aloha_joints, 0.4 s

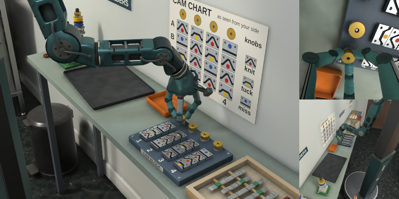R joints -11 7 82 11 -51 163, 478 90 51, -1 0 -100, -92 -40 0, 23, tips 0 -21 151, 16 9 151, -17 10 152. Torso joints 841. Base. Camera 462 -976 729, -7 86 -50, 100 7 -1
[-0.184, 0.128, 1.428, 0.187, -0.883, 2.850, 0.15, 0.000, -0.021, 0.151, 0.016, 0.009, 0.151, -0.017, 0.010, 0.152, 0.841, 0.000, 0.000, 0.000]

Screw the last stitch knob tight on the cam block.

[-0.084, 0.191, 1.355, 0.600, -1.148, 2.075, 0.19, 0.000, -0.024, 0.152, 0.018, 0.010, 0.151, -0.020, 0.011, 0.152, 0.841, 0.000, 0.000, 0.000]
